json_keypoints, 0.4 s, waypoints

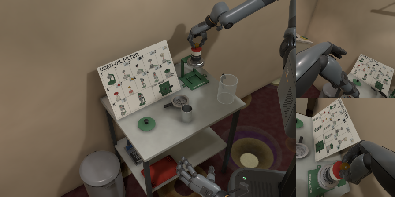R 490 -449 994, 0 0 -100, 100 0 0, 19, tips 17 30 122, 25 65 124, 6 66 124, -13 42 57. L 455 296 991, 23 -92 -31, -92 -10 -38, 96, tips 17 13 122, 29 -106 123, 6 -107 125, -18 -107 121. Base. Camera 479 924 1978, 15 -69 -71, -99 -16 -6
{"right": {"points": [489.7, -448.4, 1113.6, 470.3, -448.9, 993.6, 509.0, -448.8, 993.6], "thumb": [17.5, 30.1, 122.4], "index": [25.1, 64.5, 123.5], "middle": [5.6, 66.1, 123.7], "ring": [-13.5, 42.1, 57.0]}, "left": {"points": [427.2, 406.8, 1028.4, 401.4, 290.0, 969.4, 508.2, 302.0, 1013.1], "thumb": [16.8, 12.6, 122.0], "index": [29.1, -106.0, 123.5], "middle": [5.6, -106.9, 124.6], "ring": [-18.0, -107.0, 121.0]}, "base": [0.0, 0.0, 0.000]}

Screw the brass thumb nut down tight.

{"right": {"points": [490.4, -449.9, 1114.0, 480.9, -444.4, 993.8, 501.6, -456.6, 994.1], "thumb": [21.4, 63.7, 107.1], "index": [24.2, 48.9, 118.3], "middle": [5.6, 48.4, 116.0], "ring": [-13.3, 41.4, 57.7]}, "left": {"points": [427.5, 405.9, 1028.5, 401.7, 289.2, 969.5, 508.5, 301.2, 1013.1]}}
